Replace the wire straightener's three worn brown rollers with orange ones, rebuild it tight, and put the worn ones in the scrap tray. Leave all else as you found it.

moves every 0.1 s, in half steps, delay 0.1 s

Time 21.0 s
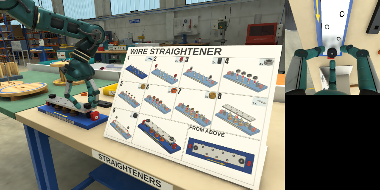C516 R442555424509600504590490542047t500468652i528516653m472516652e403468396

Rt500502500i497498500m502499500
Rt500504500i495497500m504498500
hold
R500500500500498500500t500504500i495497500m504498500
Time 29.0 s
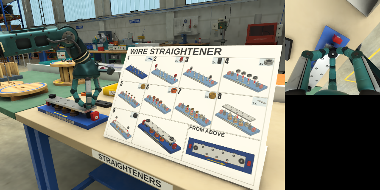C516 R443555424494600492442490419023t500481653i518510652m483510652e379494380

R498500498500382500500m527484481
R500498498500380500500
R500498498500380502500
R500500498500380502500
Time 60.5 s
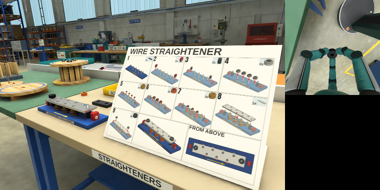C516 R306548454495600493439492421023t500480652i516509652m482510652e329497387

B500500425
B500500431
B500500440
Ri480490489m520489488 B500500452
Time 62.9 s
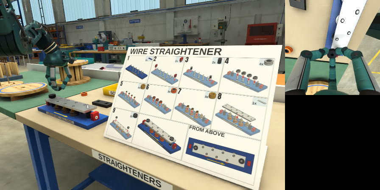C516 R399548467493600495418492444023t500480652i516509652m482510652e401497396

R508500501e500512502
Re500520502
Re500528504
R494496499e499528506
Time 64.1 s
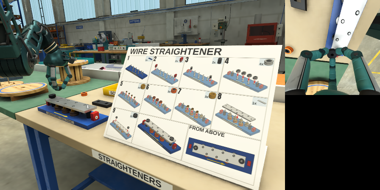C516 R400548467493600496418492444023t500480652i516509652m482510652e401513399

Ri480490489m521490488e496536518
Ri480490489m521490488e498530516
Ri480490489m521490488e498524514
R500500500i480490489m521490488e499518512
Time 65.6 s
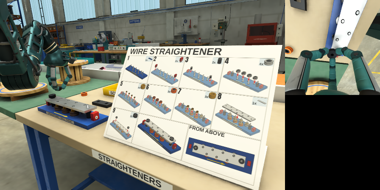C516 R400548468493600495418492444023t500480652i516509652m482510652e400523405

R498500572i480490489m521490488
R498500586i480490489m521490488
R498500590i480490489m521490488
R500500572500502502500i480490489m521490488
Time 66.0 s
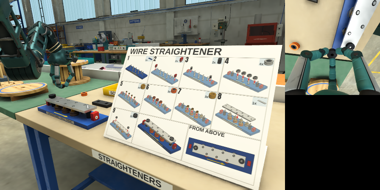C516 R400548481493600495418491444023t500480652i516509652m482510652e399516414

R500500550i480490489m521490488
R501500524i480490489m521490488
R499500508i480490489m521490488
Ri480490489m521490488
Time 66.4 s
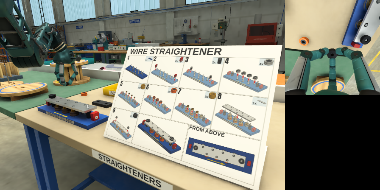C516 R400548492492600494417490444023t500480652i516509652m482510652e399508423

Ri480490489m521490488
Ri480490489m521490488
R500506500i480490489m521490488
R500518500i480490489m521490488
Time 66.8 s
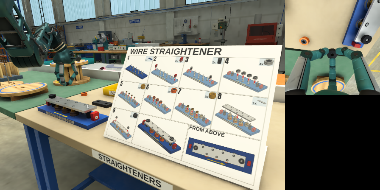C516 R400549492492600495417491444023t500480652i516509652m482510652e399508423

R500538500i480490489m521490488
R500558500i480490489m521490488
R500570498i480491489m521490488
R500572500i480491489m521490488
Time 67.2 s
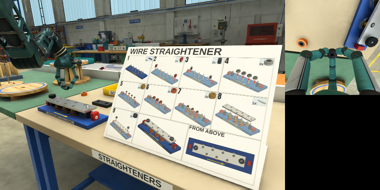C516 R400556492492600495417491444023t500480652i516509652m482510652e399510422

R500558500502500498500i480491489m521490488
R500542500i480491489m521490488
R500522498i480491489m521490488
Ri480491489m521490488
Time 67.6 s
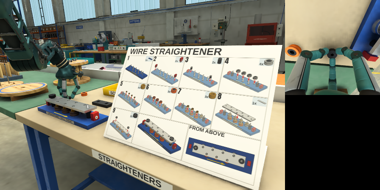C516 R400568492493600495417491444023t500480652i516509652m482510652e399511420

Ri480491489m521490488
R500502500i480491489m521490488
Ri480491489m521490488
Rt500513494i482491491m519491490
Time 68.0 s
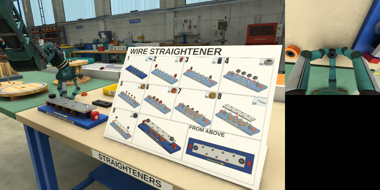C516 R400569492493600495417492444023t500480652i516509652m482510652e399511420

Rt500506497i492496496m509496496
R500502500500498500500t500499500i500500501m500500501
Ri501500500m499500500
R500502500500500502500t500498500i501501500m499501500
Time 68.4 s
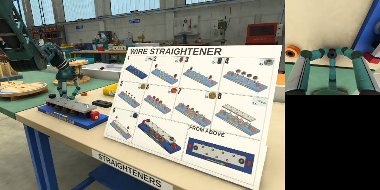C516 R400569492493600495418492444025t500479652i517510652m482511652e399511420

R500490500t500498500i501501499m499501499
R500472500t500496500i503502500m497502500
R496446500500498498500t500491500i509505500m492504500
R488426497500494498500t500493500
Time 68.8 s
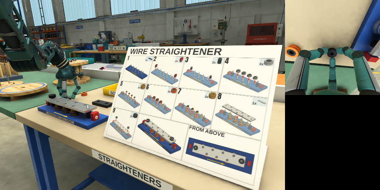C516 R400567492492600495418491444030t500476652i519511652m480512652e399511420

R473420491502486498500
R457430485502476496500
R444452482503470494500t500499500
R440472481503466494500
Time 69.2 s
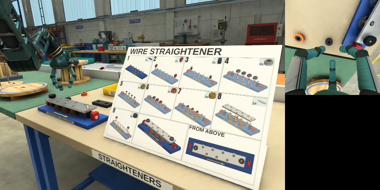C516 R395552491495600496423494436046t500469652i527516652m473516652e396511419

R438488481504466496500
R440496481504466496500
R449500484504472496500
R461500488502480498500
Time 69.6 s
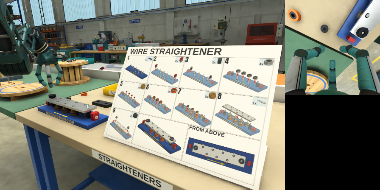C516 R382548487499600499440498420047t500468652i527516652m473516652e391514415

R479502492502488500500
hold
R500500500
hold
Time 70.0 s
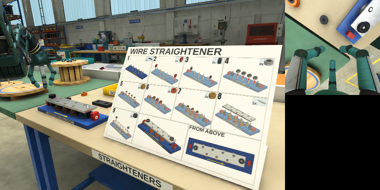C516 R377548485500600500449500414047t500468652i527516652m473516652e389515412

hold
R500500500
hold
R500502500e500492498
Re503484494
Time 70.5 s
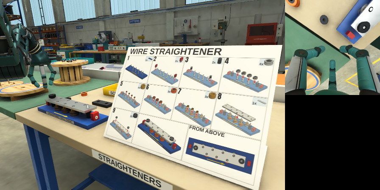C516 R377548485500600500449500414047t500468652i527516652m473516652e389515413

Re503478492
Re503476492
Re503472490
Re503468490
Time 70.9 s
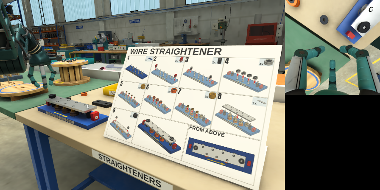C516 R377548485500600500449500414047t500468652i527516652m473516652e390511411

Re503464490
Re503462492
Re503462492
Re503462492
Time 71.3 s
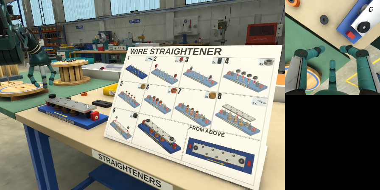C516 R377548485500600500449500414047t500468652i527516652m473516652e390504410

R500500500e503460494
Re500460496
Re500464496
Re500468498
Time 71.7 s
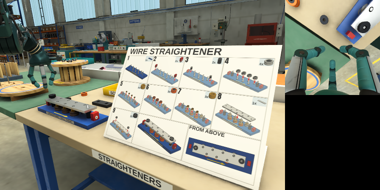C516 R377548485500600500449500414047t500468652i527516652m473516652e391496408

R500498500e500472498
Re500478500
hold
Re500490500
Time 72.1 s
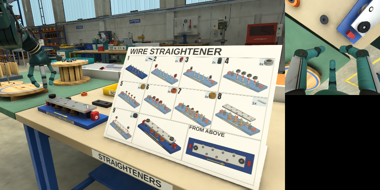C516 R377548485500600500448500414047t500468652i527516652m473516652e391490408

hold
hold
hold
hold
B500500499
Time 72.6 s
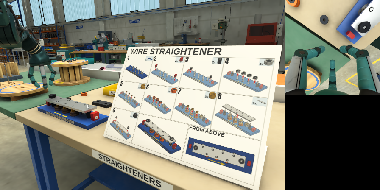C516 R377548485500600500449500414047t500468652i527516652m473516652e391489408

B500500493
B500500482
B500500470
R502498498 B500500459
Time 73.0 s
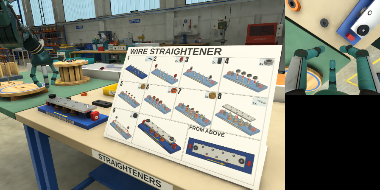C516 R381548486500600500446500416047t500468652i527516652m473516652e392489408

R504498498 B500500449
B500500439
R502500500 B500500432
B500500426
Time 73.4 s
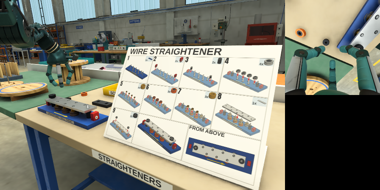C516 R401548485500600500434500425047t500468652i527516652m473516652e399489407

B500500421
B500500417
R502500498 B500500415
B500500415
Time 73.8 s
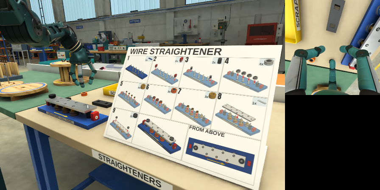C516 R429548479500600500419500442047t500468652i527516652m473516652e409489403

B500500417
B500500420
B500500425
B500500431
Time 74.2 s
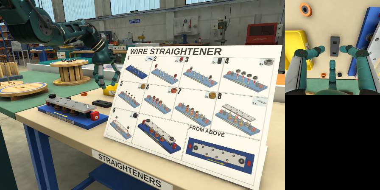C516 R456548466500600500407500462047t500468652i527516652m473516652e419489397

R498500502 B500500440
B500500449
B500500459
B500500469
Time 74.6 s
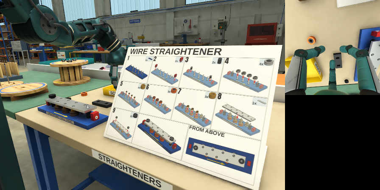C516 R473548454500600500402500478047t500468652i527516652m473516652e426489391

B500500481
R498498502
B501500504
B503500515
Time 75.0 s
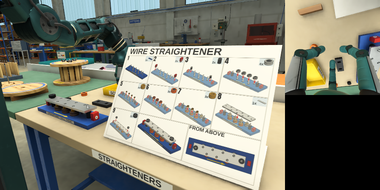C516 R477548450500600500402500482047t500468652i527516652m473516652e428489389

B506500525
R500500500 B508500535
R500500500 B511500543
B513500552
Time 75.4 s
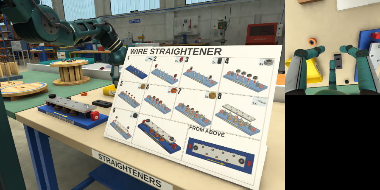C516 R472548455500600500403500475047t500468652i527516652m473516652e427489390

B515501559
R500500500 B516501567
R498500502 B517501572
B519501577
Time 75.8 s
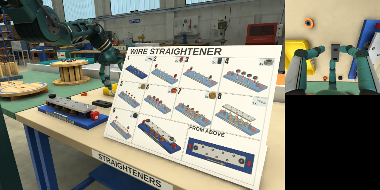C516 R459548464500600500409500459047t500468652i527516652m473516652e426489393

B520501581
B521502586
B521502588
B521502588
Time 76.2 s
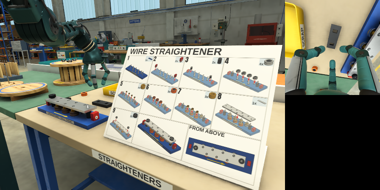C516 R439548474500600500421500439047t500468652i527516652m473516652e424489396

B521502586
B521502586
B521502583
B520502579
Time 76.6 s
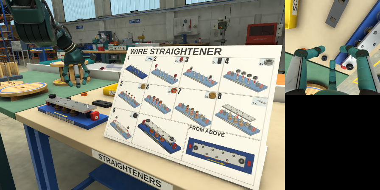C516 R416548478500600500438500421047t500468652i527516652m473516652e421489400

B518501574
B517501569
B515501563
R500500500 B514501556
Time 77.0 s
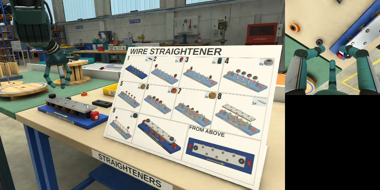C516 R397548477500600500456500410047t500468652i527516652m473516652e418489402

B511501547
B509501538
B507501529
R500500500 B505501519
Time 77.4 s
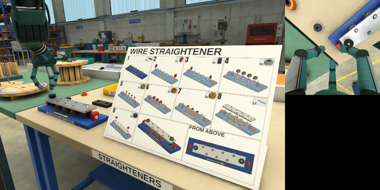C516 R386548475500600500468500405047t500468652i527516652m473516652e416489402

B503500510
R502500500
hold
hold
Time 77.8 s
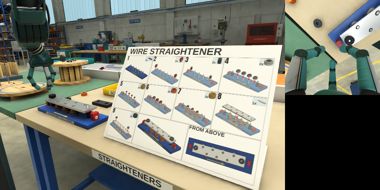C516 R384548475500600500470500405047t500468652i527516652m473516652e415489403

hold
R504498496500512500500
R509498491500528500500
R516498482500554500500
R523498474500574500500
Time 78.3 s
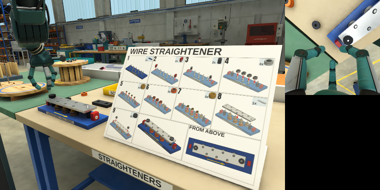C516 R385548474500600500462500408047t500468652i527516652m473516652e415489403

R525498471500584500500
R525500471500588500500
R527500471498588498500
R527500473498584498500
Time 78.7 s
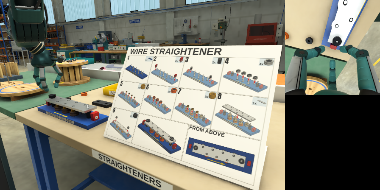C516 R389548468499600501419500442047t500468652i527516652m473516652e413488403

R521500478498566500500
R514500485498544500500
R509500491498522500500
hold
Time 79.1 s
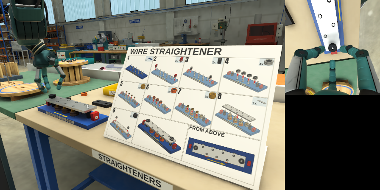C516 R394548464500600501401500485047t500468652i527516652m473516652e413486406

hold
hold
R498512500500506500500
R498526500500516502500
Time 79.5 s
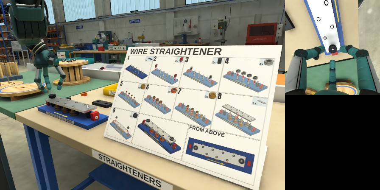C516 R394548463500600500401500489047t500468652i527516652m473516652e413486406

R500534500500538502500
R500532502500562500500
R500522500500578500500
R500508500500586500500
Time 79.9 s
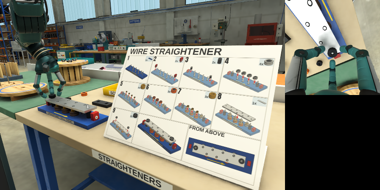C516 R394554463499600500402499521047t500468652i527516652m473516652e411481411

R502500500500590500500
R500498500500590500500
R502498500500588500500
R502498500500588502500
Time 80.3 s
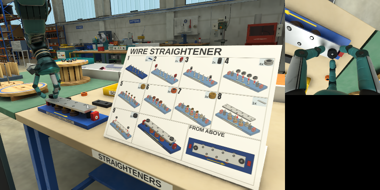C516 R394555463500600501433499574047t500468652i527516652m473516652e410471422

R502498500498590502500
R502500500498586502500
R500498500500570500500
R500500498500552500500
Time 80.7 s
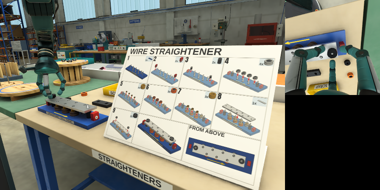C516 R394555463500600501488499599047t500468652i527516652m473516652e414468426

R500500500500528500500
hold
R500500500
R500500500500500500500
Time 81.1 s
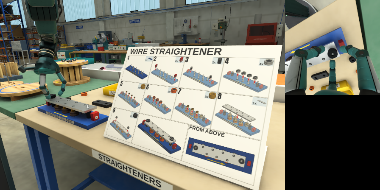C516 R394555463500600501506499600047t500468652i527516652m473516652e417472424

hold
hold
Rt500502500i498499500m502499500
Rt500504500i496498500m504498500
R502500500500498502500t500504500
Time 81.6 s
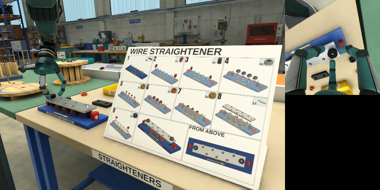C516 R394555463500600501506499600046t500468652i527516652m473516652e418472424

Rt500504500i496498500m504498500
R502502500500498500500t500504500i496498500m504498500
Rt500504500i496498500m504498500
Rt500504500i496498500m504498500
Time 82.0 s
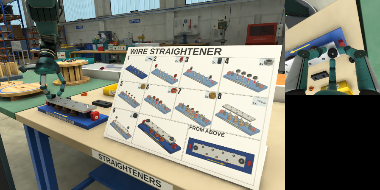C516 R394555463500600500505500600036t500474652i522513652m477513652e418472424

R500500500500498500500t500504500i496498500m504498500
Rt500504500i496497500m504498500
R500500500500494500500t500504500i500500499m504498500
R500500500500470500500t500501500i498499499m501499499
